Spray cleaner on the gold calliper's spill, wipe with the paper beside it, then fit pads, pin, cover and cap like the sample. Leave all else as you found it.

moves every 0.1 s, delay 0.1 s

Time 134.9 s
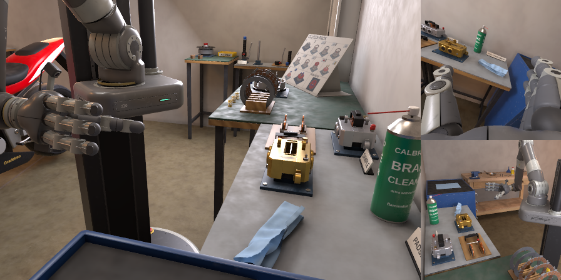C522 R461547386598507480483470406152t500408676i530590678m500590678r470590678e411449428

hold
B505500500
B517500500
B528500500
B529500500
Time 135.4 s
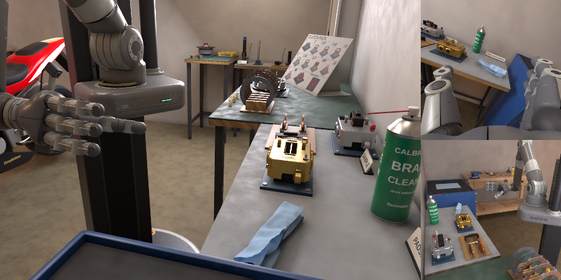C522 R463547383598507480483470406152t500408676i530590678m500590678r470590678e412449425

B519500500
hold
hold
hold
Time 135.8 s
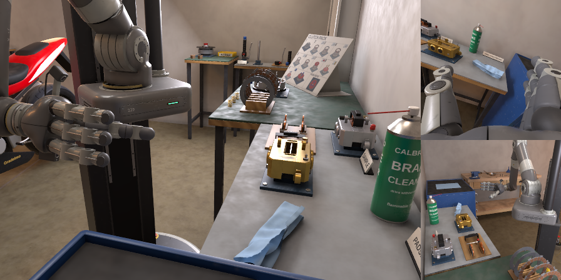C522 R468547377598507480483470406152t500408676i530590678m500590678r470590678e417449418

hold
hold
hold
R509499499492498505500t500504500i500496500m500496500r500496500
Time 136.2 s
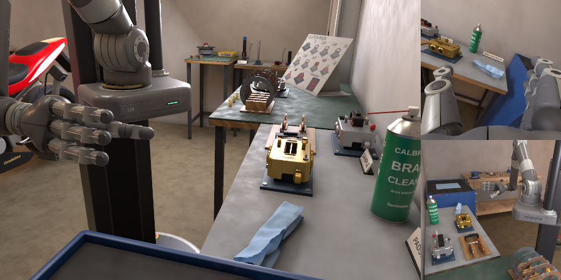C522 R467547377598507480483470406152t500408676i530590678m500590678r470590678e417449419

R519499498484495511500t500512500i500488500m500488500r500488500
R527498498477493516500
R531497498473492519500t500510499i500489499m500489499r500489499
R533497498471492520500t500508499i500490499m500490499r500490499
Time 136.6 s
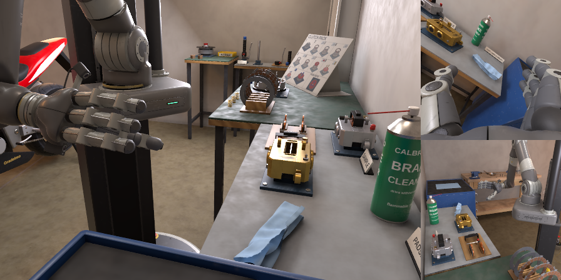C522 R476547376597520485498444417137t500418677i530579679m500579679r470579679e424444422

R534497498471492520500t500507500i500489500m500489500r500489500
R533497498471490520500t500506500i500488500m500488500r500488500
R533497498472488520500t500507500i500487500m500487500r500487500
R533497498474485519500t500507500i500488500m500488500r500488500
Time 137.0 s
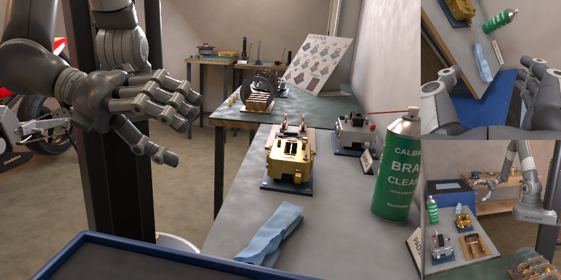C522 R491546375590542485530418452116t500426676i530566678m500566678r470566678e436434435

R533497498475483519500t500508499i500495500m500495500r500495500
R533497497476481519500t500509499i500496500m500496500r500496500
R534497498476481519500t500510499
R534497498476481519500t500502500i500497500m500497500r500497500
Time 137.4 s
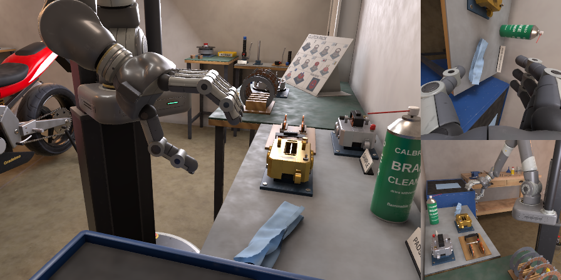C522 R506546374578561489561421497099t500435676i530557678m500557678r470557678e444429446

R533498498477480519500t500516501i500489500m500489500r500489500
R534498498480476518500t500504500i500499500m500499500r500499500
R534497497483474517500t500513500i500495500m500495500r500495500
R534498496485473517500t500498499i500505500m500505500r500505500
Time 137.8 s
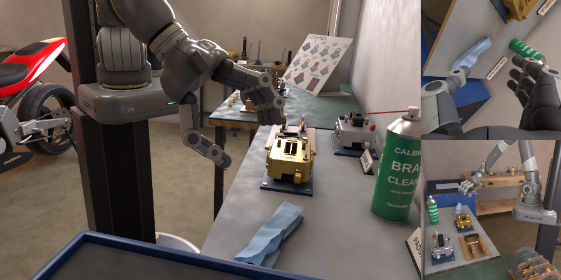C522 R521545373563577490573447544084t500444676i530551678m500551678r470551678e450428451

R534498497485472517500t500498500
R535498498485472517500
R534499498486472517500
R534499498489470516500
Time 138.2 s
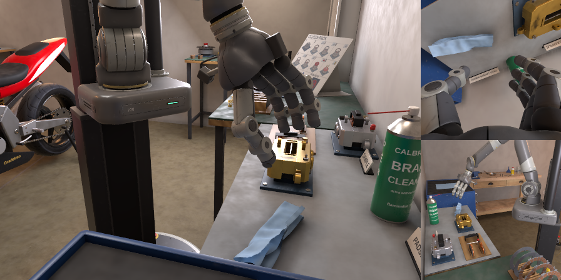C522 R536544372544590494555479581088t500443676i530555678m500555678r470555678e458430447

R534499497492469515500
R534499496494468515500
R534499497495467515500
R535499498496467515500
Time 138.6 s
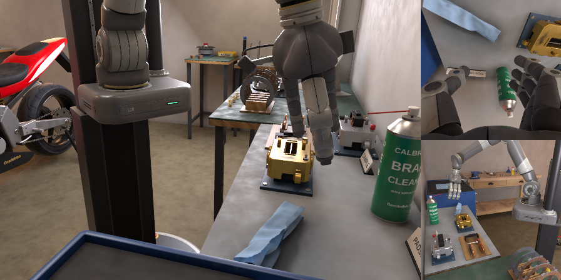C522 R550544371523597500512497599089t500443676i530555678m500555678r470555678e470436438

R535500498497469514500
R536502501497474512500e540528489
R537504505497481509500
R532505509498490505500
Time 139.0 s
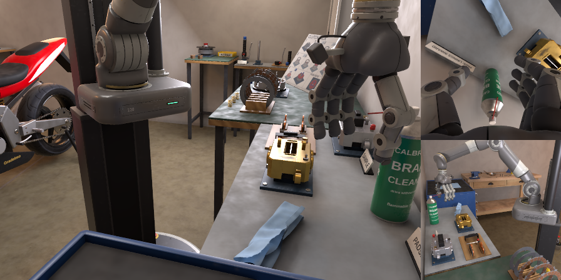C522 R566545371503600501468500595089t500443676i530555678m500555678r470555678e487449430

R523506508499497501500
R511503504
R504500501
hold
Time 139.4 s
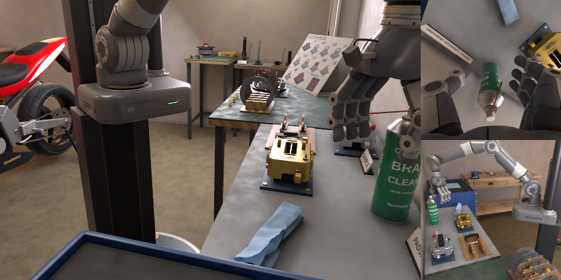C522 R574546374500600500463500593089t500443676i530555678m500555678r470555678e496455430

hold
R499500500
hold
R504505502t500501500i500499500m500499500r500499500
R512514506t500504500i500498500m500498500r500498500
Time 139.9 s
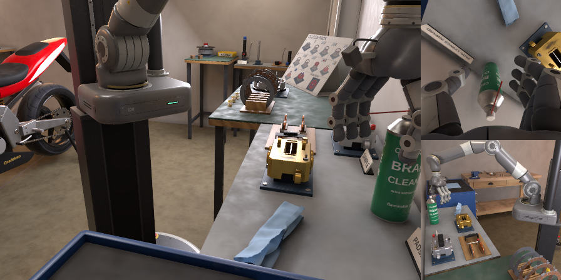C522 R574547374500600500463500593089t500443676i530555678m500555678r470555678e496455430

R521523511t500503500i500497500m500497500r500497500
R528530515i500498500m500498500r500498500
R530527514t500506500i500496500m500496500r500496500
R526517511t500507500i500493500m500493500r500493500
